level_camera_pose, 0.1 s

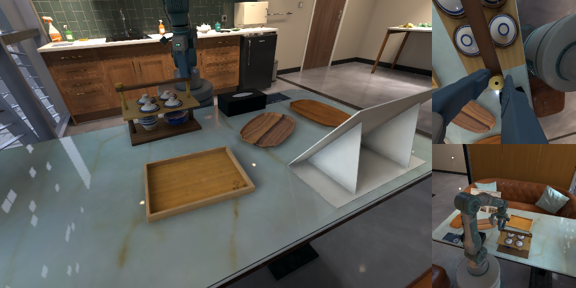R -130 220 861, 1 99 11, 14 -11 99, 26. Base. Camera 1187, -2 56 83, 100 3 0
R468555465501599511514489599026 B500500500

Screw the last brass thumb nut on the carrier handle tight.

R469555465506599509559489580000
